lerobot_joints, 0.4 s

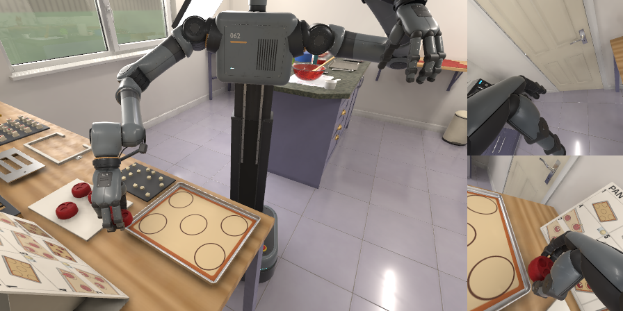R joints 29 54 -40 87 51 -46 17, 651 -302 73, 0 1 -100, 96 28 0, 45, tips 17 16 123, 26 78 124, 6 77 124, -13 41 60. L joints 1 80 33 137 77 -99 53, 440 358 445, 0 -2 -100, -97 -24 1, 96, tips 17 13 122, 29 -106 123, 6 -107 125, -18 -107 121. Torso joints 802. Base. Camera 1081 56 572, -84 -11 -53, -14 99 2
{"right_j1.pos": 29.2, "right_j2.pos": 53.9, "right_j3.pos": -40.4, "right_j4.pos": 87.2, "right_j5.pos": 50.9, "right_j6.pos": -45.6, "right_j7.pos": 16.9, "right_grip.pos": 47, "right_thumb_x.pos": 17.3, "right_thumb_y.pos": 15.6, "right_thumb_z.pos": 123.3, "right_index_x.pos": 26.4, "right_index_y.pos": 78.1, "right_index_z.pos": 124.5, "right_middle_x.pos": 5.6, "right_middle_y.pos": 76.7, "right_middle_z.pos": 124.4, "right_ring_x.pos": -13.3, "right_ring_y.pos": 41.3, "right_ring_z.pos": 59.8, "left_j1.pos": 0.9, "left_j2.pos": 80.3, "left_j3.pos": 33.1, "left_j4.pos": 137.4, "left_j5.pos": 76.9, "left_j6.pos": -99.3, "left_j7.pos": 53.0, "left_grip.pos": 100, "left_thumb_x.pos": 16.9, "left_thumb_y.pos": 12.7, "left_thumb_z.pos": 122.0, "left_index_x.pos": 29.1, "left_index_y.pos": -106.0, "left_index_z.pos": 123.5, "left_middle_x.pos": 5.6, "left_middle_y.pos": -106.9, "left_middle_z.pos": 124.6, "left_ring_x.pos": -18.0, "left_ring_y.pos": -107.0, "left_ring_z.pos": 121.0, "t1.pos": 802.1, "forward.pos": 0.0, "left.pos": 0.0, "turn_left.pos": 0.0}

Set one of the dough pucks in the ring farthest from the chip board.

{"right_j1.pos": 33.5, "right_j2.pos": 43.5, "right_j3.pos": -44.3, "right_j4.pos": 86.5, "right_j5.pos": 39.0, "right_j6.pos": -50.3, "right_j7.pos": 26.7, "right_grip.pos": 31, "right_thumb_x.pos": 17.8, "right_thumb_y.pos": 20.0, "right_thumb_z.pos": 122.9, "right_index_x.pos": 26.4, "right_index_y.pos": 74.1, "right_index_z.pos": 124.5, "right_middle_x.pos": 5.6, "right_middle_y.pos": 73.6, "right_middle_z.pos": 124.2, "right_ring_x.pos": -13.2, "right_ring_y.pos": 40.8, "right_ring_z.pos": 60.2, "left_j1.pos": 0.9, "left_j2.pos": 80.3, "left_j3.pos": 33.1, "left_j4.pos": 137.4, "left_j5.pos": 76.9, "left_j6.pos": -99.3, "left_j7.pos": 53.0, "left_grip.pos": 100, "left_thumb_x.pos": 16.9, "left_thumb_y.pos": 12.7, "left_thumb_z.pos": 122.0, "left_index_x.pos": 29.1, "left_index_y.pos": -106.0, "left_index_z.pos": 123.5, "left_middle_x.pos": 5.6, "left_middle_y.pos": -106.9, "left_middle_z.pos": 124.6, "left_ring_x.pos": -18.0, "left_ring_y.pos": -107.0, "left_ring_z.pos": 121.0, "t1.pos": 802.2, "forward.pos": 0.1, "left.pos": 0.0, "turn_left.pos": 0.0}
